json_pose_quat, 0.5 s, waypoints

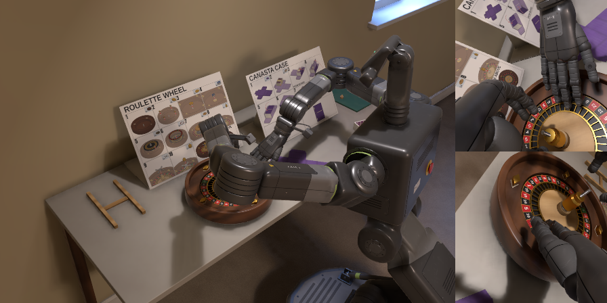R 387 29 834, -7 -16 -98, 38 91 -18, 30, tips 55 104 74, 27 143 97, 4 153 102, -17 145 97, -40 123 85. L 465 185 922, 0 -1 -100, -35 94 -1, 44, tips 15 -17 124, 24 -76 125, 6 -76 125, -10 -40 66, -21 -39 60. Base. Camera -211 1104 1824, 48 -64 -60, -80 -60 1
{"right": {"position": [0.387, 0.029, 0.834], "rotation": [0.019, -0.197, -0.976, 0.087], "gripper": 0.030, "thumb": [0.055, 0.104, 0.074], "index": [0.027, 0.143, 0.097], "middle": [0.004, 0.153, 0.102], "ring": [-0.017, 0.145, 0.097], "little": [-0.040, 0.123, 0.085]}, "left": {"position": [0.465, 0.185, 0.922], "rotation": [0.001, 0.176, -0.984, 0.005], "gripper": 0.044, "thumb": [0.015, -0.017, 0.124], "index": [0.024, -0.076, 0.125], "middle": [0.006, -0.076, 0.125], "ring": [-0.010, -0.040, 0.066], "little": [-0.021, -0.039, 0.060]}, "base": [0.000, 0.000, 0.000]}

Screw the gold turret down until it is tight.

{"right": {"thumb": [0.056, 0.104, 0.074], "ring": [-0.017, 0.145, 0.098]}, "left": {"position": [0.465, 0.185, 0.883], "rotation": [-0.001, 0.176, -0.984, -0.001], "gripper": 0.032, "thumb": [0.015, -0.024, 0.124], "index": [0.024, -0.073, 0.125], "middle": [0.006, -0.072, 0.124], "ring": [-0.010, -0.040, 0.065], "little": [-0.021, -0.039, 0.059]}}
